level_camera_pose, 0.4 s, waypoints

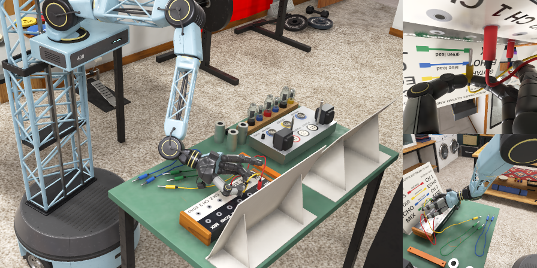R 203 1052 1286, 91 25 -34, 35 -4 93, 5, tips 0 -16 157, 30 95 176, 0 12 160, -30 94 177. Base. Camera 1184, 3 55 83, 100 -5 0
R551763572591525466535496593005t500500500i500500500m500500500r500500500 B500500500

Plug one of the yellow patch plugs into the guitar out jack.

R550767572592520466535496594000t500516491m500473481
